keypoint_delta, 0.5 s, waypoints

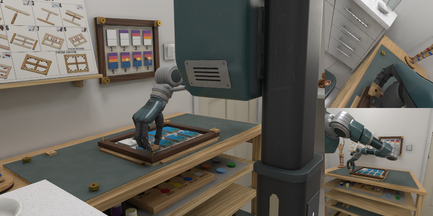R -44 280 874, -1 100 0, -69 0 -72, 26, tips 15 25 124, 24 66 125, 7 66 125, -10 43 56, -22 42 51. Base. Camera 357, -1 19 98, 100 4 0

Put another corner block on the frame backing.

R499509501491500489510500510t501512497i499494498m500496499r500500500l500500500 B500500500
